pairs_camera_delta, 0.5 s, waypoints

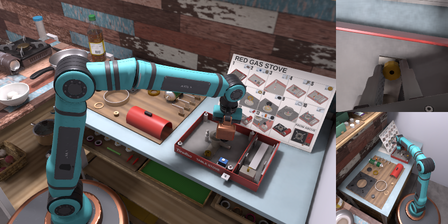R 237 83 1157, 0 77 64, 98 14 -17, 24. Camera 830, 0 -77 -64

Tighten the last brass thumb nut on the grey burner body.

position x=+0 y=+0 z=+0 rotation rx=+0.1 ry=+15.1 rz=+12.6 grip=-4
